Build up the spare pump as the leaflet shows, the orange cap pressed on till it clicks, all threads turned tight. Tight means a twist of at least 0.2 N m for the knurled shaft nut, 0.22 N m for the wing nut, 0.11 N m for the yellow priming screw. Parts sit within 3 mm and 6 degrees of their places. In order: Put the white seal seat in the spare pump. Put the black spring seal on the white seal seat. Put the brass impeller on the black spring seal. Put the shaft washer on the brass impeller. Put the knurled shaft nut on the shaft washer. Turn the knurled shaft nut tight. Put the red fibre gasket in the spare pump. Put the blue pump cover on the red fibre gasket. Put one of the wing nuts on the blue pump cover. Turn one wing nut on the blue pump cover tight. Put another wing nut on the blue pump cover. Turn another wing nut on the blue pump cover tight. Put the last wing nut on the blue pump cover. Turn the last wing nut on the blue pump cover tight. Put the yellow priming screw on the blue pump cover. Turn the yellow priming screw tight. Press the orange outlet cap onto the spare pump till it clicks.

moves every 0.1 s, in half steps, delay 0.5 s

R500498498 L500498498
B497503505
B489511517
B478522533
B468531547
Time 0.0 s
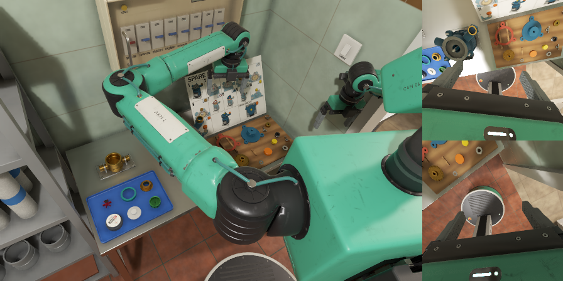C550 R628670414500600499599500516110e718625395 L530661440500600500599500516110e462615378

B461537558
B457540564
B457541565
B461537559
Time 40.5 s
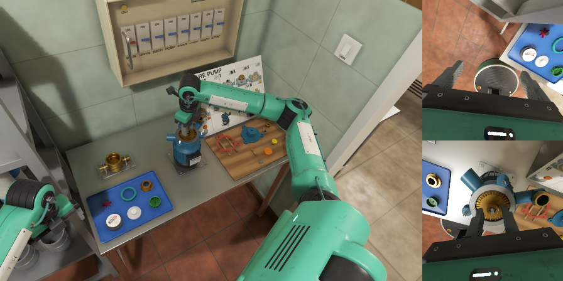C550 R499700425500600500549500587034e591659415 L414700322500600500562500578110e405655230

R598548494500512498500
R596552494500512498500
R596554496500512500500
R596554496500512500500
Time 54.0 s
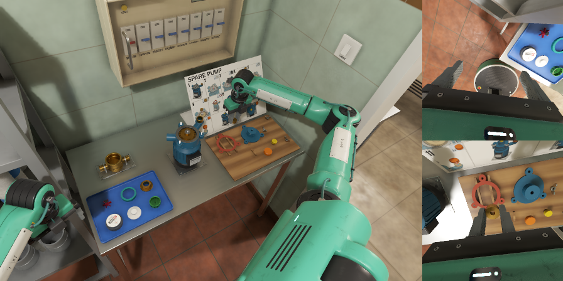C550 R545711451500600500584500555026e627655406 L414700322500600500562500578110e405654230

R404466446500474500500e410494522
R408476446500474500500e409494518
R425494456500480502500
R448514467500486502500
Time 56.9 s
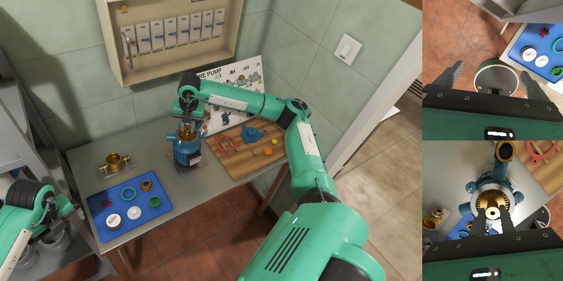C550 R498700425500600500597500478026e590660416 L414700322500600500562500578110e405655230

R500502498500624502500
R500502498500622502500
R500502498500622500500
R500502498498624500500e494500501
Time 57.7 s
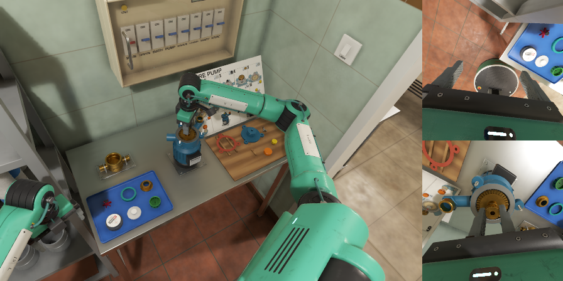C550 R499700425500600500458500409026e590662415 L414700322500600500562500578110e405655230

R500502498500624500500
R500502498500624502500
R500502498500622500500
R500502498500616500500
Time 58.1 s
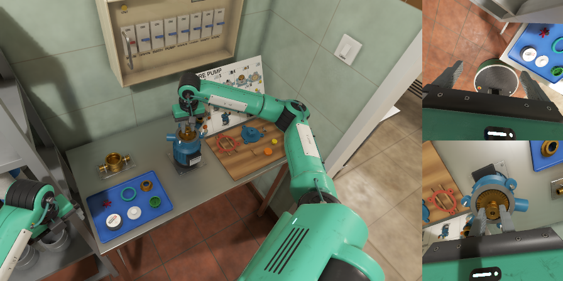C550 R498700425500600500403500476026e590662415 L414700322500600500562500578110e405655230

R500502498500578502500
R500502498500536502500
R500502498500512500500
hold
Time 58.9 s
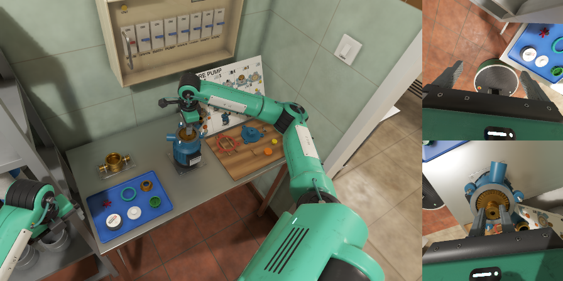C550 R498700425500600500465500594026e589665415 L414700322500600500562500578110e405655230

hold
R502496498500492500500
R502494498500450500500e498494500
R502494498500406500500
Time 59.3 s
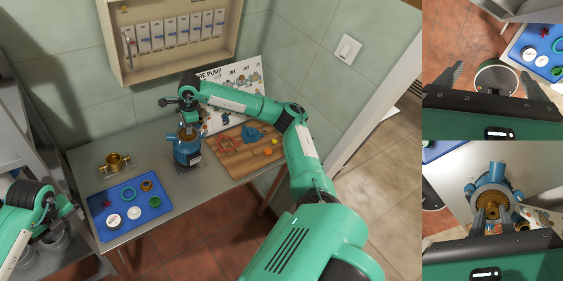C550 R498700425500600500467500594035e589665415 L414700322500600500562500578110e405655230

R502496498500384500500
R502498498500378500500
R500498498500376502500
R500498498500378502500
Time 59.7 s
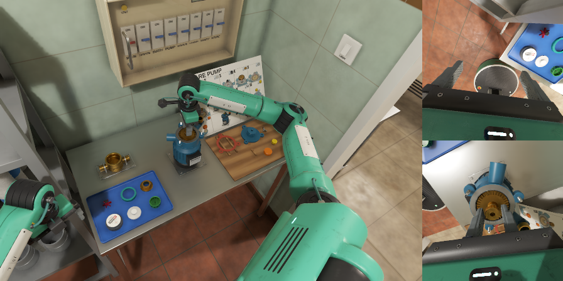C550 R498701425500600500465500594033e589665415 L414700322500600500562500578110e405655230

R502498496502378500500e496488502
R502496496502378500500
R500496498502378500500
R500498498500378500500
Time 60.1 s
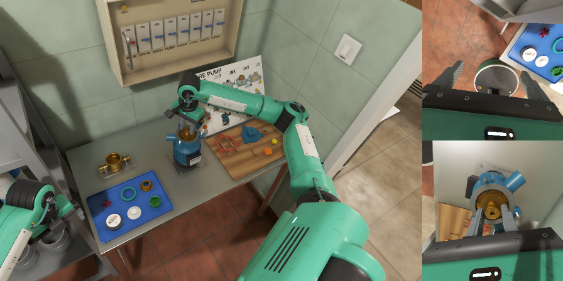C550 R498700425500600500409500542033e589663415 L414700322500600500562500578110e405655230

R500498498500378500500
R502498498500378500500
R502498498500376500500
R502498498500378500500
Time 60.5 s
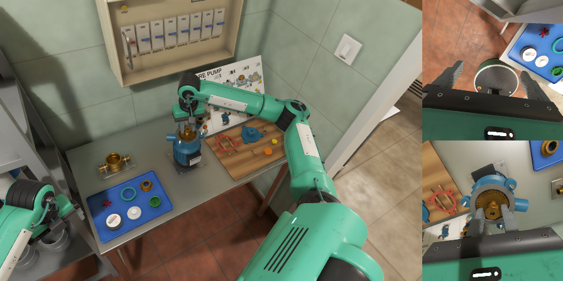C550 R498700425500600500410500456033e590661415 L414700322500600500562500578110e405655230

R500496498500378502500
R500496496500378502500
R502498496502378500500e496494500
R502498498502378500500
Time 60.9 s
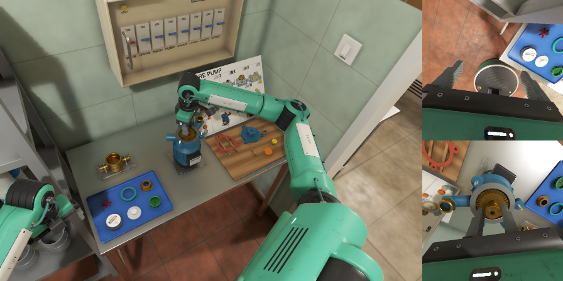C550 R498700425500600500479500402033e590661415 L414700322500600500562500578110e405655230

R500498498500378500500
R500498498500378500500
R500498498502376500500
R502498498502378500500
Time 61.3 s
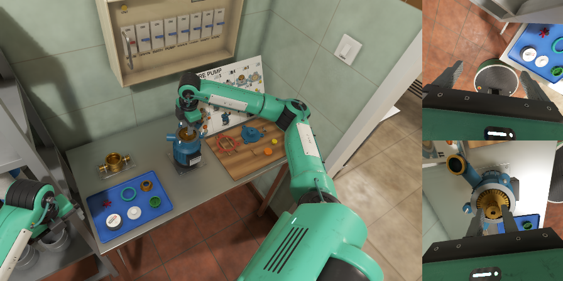C550 R498700425500600500563500422033e590661415 L414700322500600500562500578110e405655230

R502498496500378500500
R502498496500384500500e494494501
R500498498502424500500
R500498498502474500467
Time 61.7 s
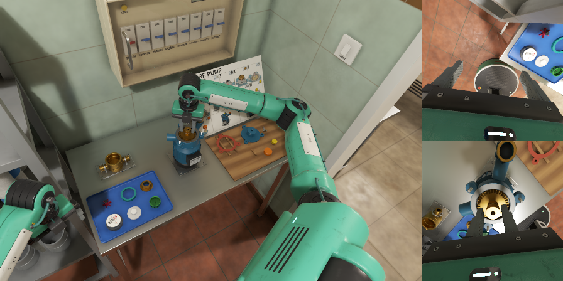C550 R498700425500600500600500500033e590660415 L414700322500600500562500578110e405655230

R502498498500540500500
R502498498498592500500
R502498496500618500500
R500498496500622500500
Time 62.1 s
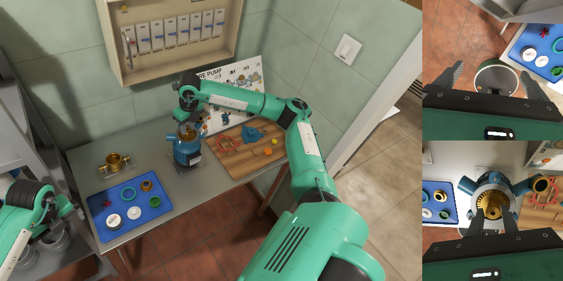C550 R498700425500600500563501577033e591659415 L414700322500600500562500578110e405655230

R500498496498624500500
R500498496498622500500e494502501
R500498496500622500500
R500498496500622500500
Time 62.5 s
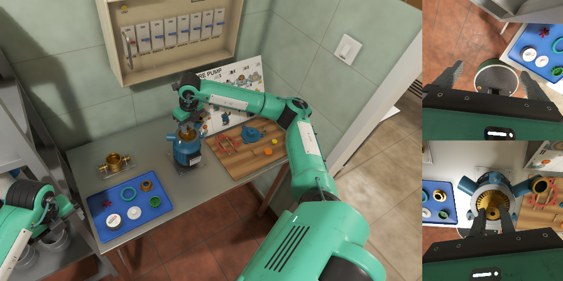C550 R498700425500600500577500564025e591659415 L414700322500600500562500578110e405655230

R500498496500624502500
R498498496500622502500
R498498496498622500500e494500501
R498498496500622502500
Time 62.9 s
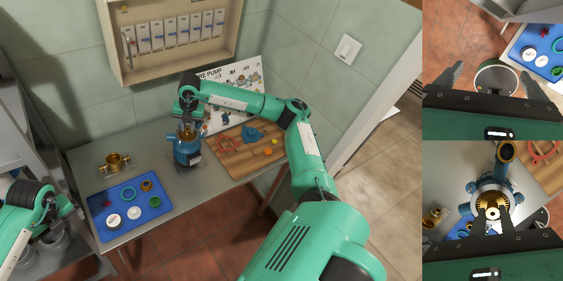C550 R498701425500600500598500480025e590660415 L414700322500600500562500578110e405655230

R498498498500624502500
R498498498500622502500
R498498498500622500500
R498498498500622500500
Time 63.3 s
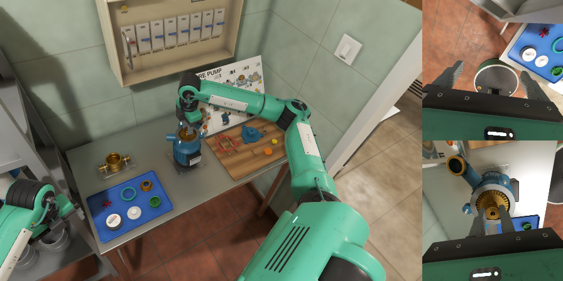C550 R499701425500600500545500411025e590661415 L414700322500600500562500578110e405655230

R498498498500622502500
R498498498500622502500
R498498500500624500500e496500500
R500498500500624500500
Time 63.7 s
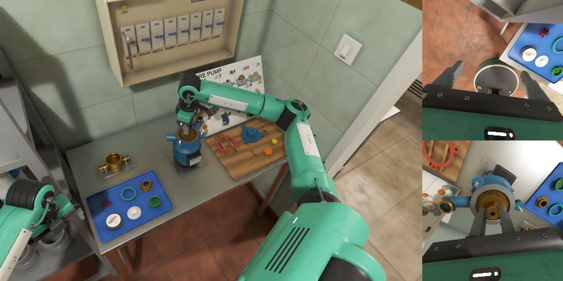C550 R499701425500600500458500409025e590661415 L414700322500600500562500578110e405655230

R500498500500622502500
R500498500500622500500
R500498500500624500500
R500498500500616500500
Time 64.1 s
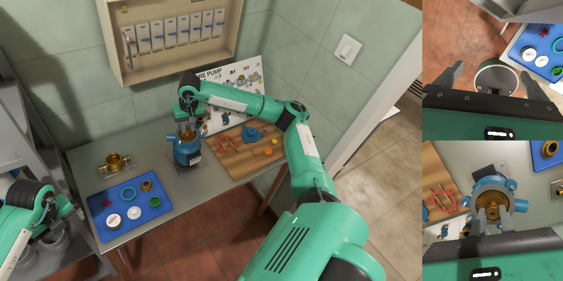C550 R498701425500600500403500475025e590663415 L414700322500600500562500578110e405655230

R500498498500576500500
R502498498500526500510
R502498498500464500508
R502498498502414500500
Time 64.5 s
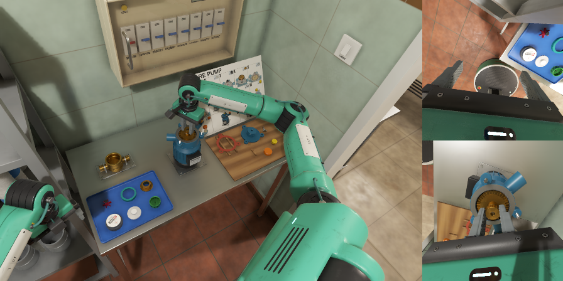C550 R498701425500600500420500560025e590663415 L414700322500600500562500578110e405655230

R500496498502390500500
R500496498500386500500
R502498498500388500500
R502498498500388500500e498488502
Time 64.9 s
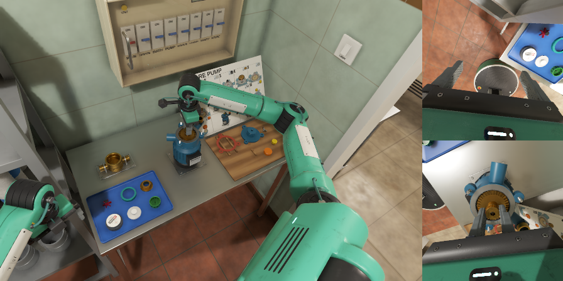C550 R498701425500600500464500593031e589664415 L414700322500600500562500578110e405655230

R502498498500386500500
R500496498502386502500
R500498496502386502500
R502498498500386500500
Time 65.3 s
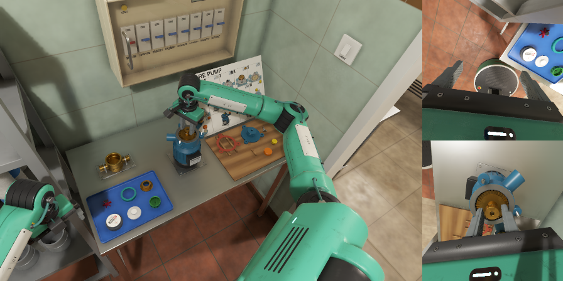C550 R498701425500600500412500547033e589664415 L414700322500600500562500578110e405655230

R502498498500386500500
R500496498500386500500
R500496496502386500500
R500498496502386500500
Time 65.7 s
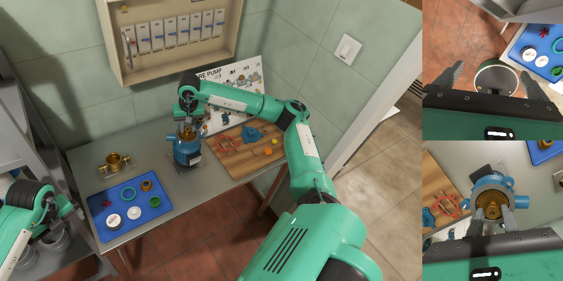C550 R498701425500600500406500467033e590662415 L414700322500600500562500578110e405656230

R502498498500386500500
R502498498500388500500e496492500
R502498498500388500500
R500498498500386500500
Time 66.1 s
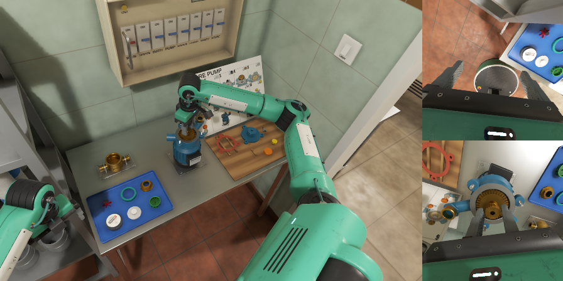C550 R498701425500600500461500408033e590662415 L414700322500600500562500578110e405656230

R500498498500386500500
R500496498500386500500
R502498498502386500500
R502498498502388500500
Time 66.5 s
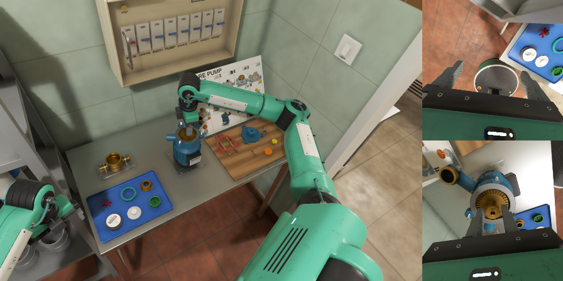C550 R498701425500600500542500409033e590661415 L414700322500600500562500578110e405655230

R502498496500388500500
R500498496500386500500
R500498498500386500500
R500496498500394500500e496494500
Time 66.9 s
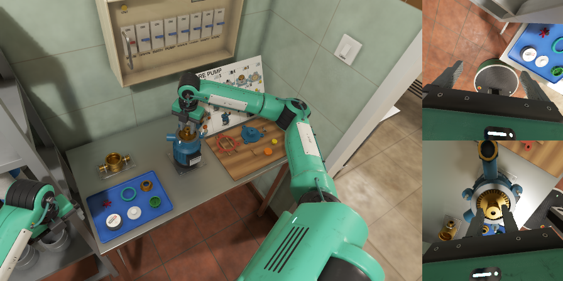C550 R498701425500600500595500470033e590660416 L414700322500600500562500578110e405655230

R502496498500432500500
R502498498
hold
hold
